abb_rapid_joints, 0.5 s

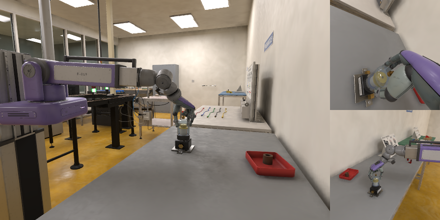R joints 5 86 58 25 -58 -44, 669 29 123, -1 0 -100, 85 53 -1, 50, tips 15 15 122, 24 80 123, 6 80 123, -8 28 67, -17 31 58. Torso joints 711. Base. Camera 642 -842 312, -7 99 -14, 100 7 -1
MoveAbsJ [4.7,86.2,58.2,24.9,-58.4,-44.4], vmax, fine, tool0;
g_MoveTo 50.4;
Set_thumb [15.1,14.5,122.3];
Set_index [24.0,80.4,123.1];
Set_middle [5.8,79.6,122.9];
Set_ring [-8.0,28.3,67.2];
Set_little [-16.7,30.7,58.0];
Set_torso [710.7];
Set_base [0.0,0.0,0.0];

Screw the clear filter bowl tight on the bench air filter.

MoveAbsJ [-7.9,85.9,41.6,-26.0,-58.2,46.7], vmax, fine, tool0;
g_MoveTo 34.9;
Set_thumb [18.6,53.0,109.1];
Set_index [22.2,58.0,119.9];
Set_middle [5.9,57.5,116.9];
Set_ring [-8.0,28.6,64.2];
Set_little [-15.8,30.8,57.5];
